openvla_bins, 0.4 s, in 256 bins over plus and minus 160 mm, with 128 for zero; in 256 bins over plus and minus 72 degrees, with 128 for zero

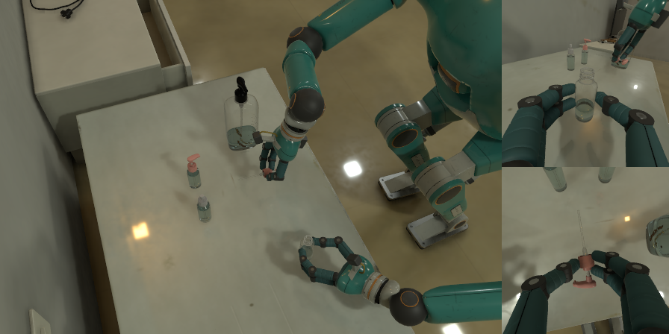R 45 10 1154, -31 59 74, -18 -80 57, 14, tips 0 -16 145, 12 17 146, -12 15 146. L 134 184 1042, -75 -39 54, 64 -64 43, 25, tips 0 21 145, 12 -20 146, -12 -21 146. Camera 1455, 0 -58 -81

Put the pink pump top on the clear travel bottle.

131 127 115 134 102 109 0 128 128 128 128 128 128 128 128 128 128 128 128 128 128 128 20 128 128 128 128 128 128 128 128 128
